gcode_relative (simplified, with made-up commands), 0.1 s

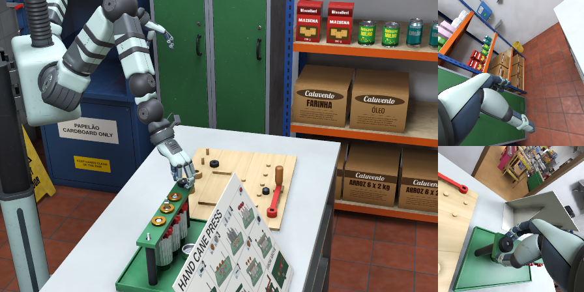R 311 -536 161, 0 0 -100, 39 -92 0, 36, tips 13 14 105, 20 63 105, 5 63 105, -8 34 55. L 489 276 246, 0 0 -100, -100 0 0, 81, tips 13 10 103, 18 -89 104, 3 -89 105, -11 -90 102. Base. Camera -88 -1901 1013, 31 83 -47, 93 -36 -3

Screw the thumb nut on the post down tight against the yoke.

T1 G91 G1 X-0.3 Y0.1 Z0.4 A-0.1 B-0.2 C11.5 S36.5
